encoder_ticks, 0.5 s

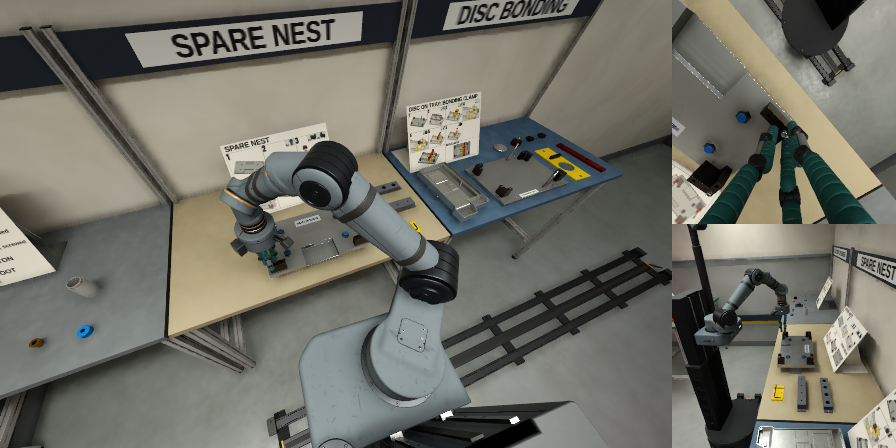R joints 41 -94 43 86 -16 59 -58, 437 238 106, 1 0 -100, -100 -9 -1, 19. Torso joints 817. Base. Head -17 52. Camera 12 147 785, 60 -18 -78, -29 -96 0
2510,984,2538,3025,1866,2722,1387,19,817,0,0,2048,1858,2635

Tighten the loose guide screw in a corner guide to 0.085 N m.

2465,1030,2520,3062,1874,2704,682,19,818,0,0,2048,1858,2635
